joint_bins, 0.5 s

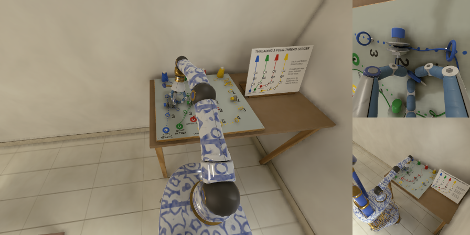R joints 3 63 17 41 -2 96 34, 614 76 783, -33 17 -93, 83 -42 -37, 19, tips 0 -18 132, 16 8 131, -15 8 131. Torso joints 368. Base. Head -6 51. Camera 15 142 1386, 62 -7 -78, -11 -99 0

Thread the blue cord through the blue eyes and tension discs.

128 128 128 128 128 128 128 46 128 126 128 130 129 129 125 129 129 128 128 128 128 128 128
